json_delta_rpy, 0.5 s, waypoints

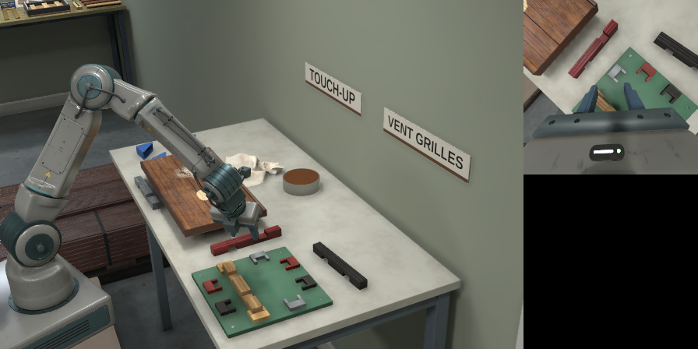R 488 -257 122, 42 23 -88, 46 -89 -1, 48. Base. Camera -403 -1343 993, 59 67 -45, 73 -68 -5

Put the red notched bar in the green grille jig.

{"arm": {"position": {"x": 69.0, "y": 75.0, "z": 0.6}, "rotation": {"roll": -1.5, "pitch": 3.9, "yaw": -33.9}}, "base": {"forward": 0.2, "left": 0.0, "turn_left": 0.0}}
